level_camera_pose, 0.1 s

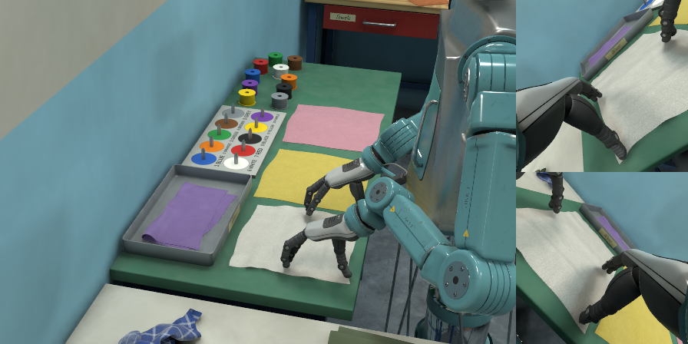R 190 895 1397, -10 99 1, -99 -10 8, 96, tips 15 -7 124, 21 104 124, 4 105 125. L 135 896 1203, -11 99 3, 97 11 -22, 96, tips 15 14 121, 21 -104 124, 4 -106 125. Base. Camera 917, 1 49 87, 100 -2 0
R547724599490599501401490508096t500500500i500500500m500500500 L534724551489599503597511478096t500500500i500500500m500500500 B500500500

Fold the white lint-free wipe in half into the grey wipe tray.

R547722600490599501401490508093t500502501i500497501m500498500 L533722551489599502597511477096t500496503i500503501m500502500
